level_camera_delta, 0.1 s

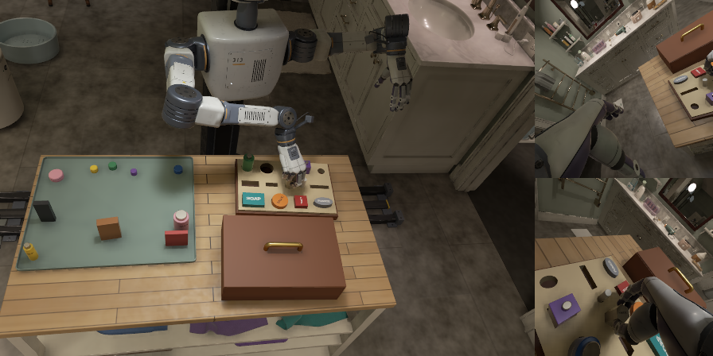R 248 1076 872, 0 100 0, 51 0 -86, 23, tips 15 26 124, 24 64 125, 7 65 125, -10 43 56, -22 42 51. L 533 854 1085, 0 100 0, -34 0 94, 96, tips 15 12 123, 21 -106 124, 4 -106 125, -13 -107 122, -28 -104 102. Base. Camera 1153, 12 77 62, 99 -15 0

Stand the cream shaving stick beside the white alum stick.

R500502500500500500485t501511497i499494498m500495498r500501499l500500500 L500500500
